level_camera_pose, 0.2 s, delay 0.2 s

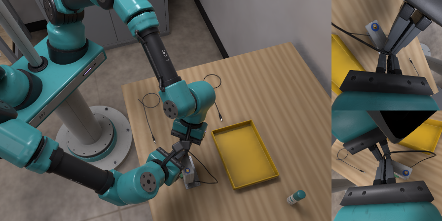R -6 791 294, 54 57 62, 75 0 -66, 2. L 14 808 327, -19 88 -44, -91 0 40, 7. Camera 939, -5 87 50, 100 6 0
R499698324554557562575500434002 L504702332481588456409500540007

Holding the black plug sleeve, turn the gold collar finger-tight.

R499698324554557562575500434000 L506702329458588478454501589000
